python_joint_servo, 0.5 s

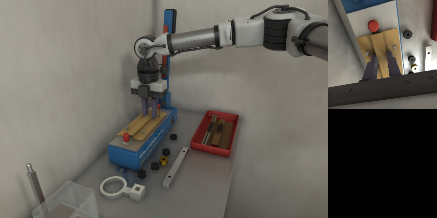R joints 40 99 -103 76 -78 80 102, 848 -33 93, -1 -1 -100, -93 -37 1, 22. Torso joints 688. Base. Camera 345 405 428, 64 -64 -43, -71 -71 0
arm.servo_j([0.694, 1.725, -1.804, 1.329, -1.366, 1.394, 1.787])
arm.gripper.move(0.022)
torso.move(0.688)
base.move(0.000, 0.000, 0.000)

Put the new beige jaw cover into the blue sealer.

arm.servo_j([0.694, 1.713, -1.812, 1.330, -1.376, 1.378, 1.790])
arm.gripper.move(0.037)
